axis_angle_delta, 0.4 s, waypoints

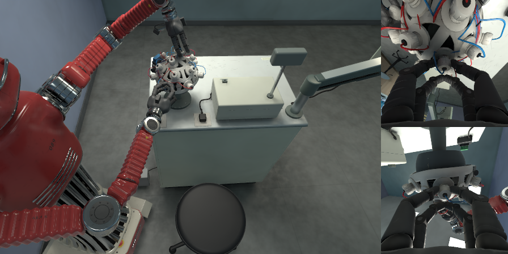R 356 473 1038, -2 100 -4, -100 -2 5, 16, tips 19 -15 146, 18 17 146, -18 5 145, -18 -5 145. L 385 636 1119, 39 -5 -92, -30 94 -18, 19, tips 18 17 146, 18 -18 145, -18 -5 145, -18 5 145. Camera 615 -198 1713, -13 58 -80, 97 26 4

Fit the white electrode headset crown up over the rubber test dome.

right position: 0.0 0.0 -0.6; rotation: 0.58 -0.55 0.60 0.3; gripper: 0.1; thumb: -0.1 2.1 -1.0; index: 0.2 -3.4 -1.9; middle: 0.0 -3.1 -2.0; ring: 0.0 3.1 -2.0
left position: 0.1 0.0 -1.0; rotation: -0.32 0.55 0.77 0.2; gripper: 0.4; thumb: 0.1 -2.5 -1.3; index: -0.3 3.0 -1.4; middle: 0.0 3.2 -2.2; ring: 0.0 -3.2 -2.2
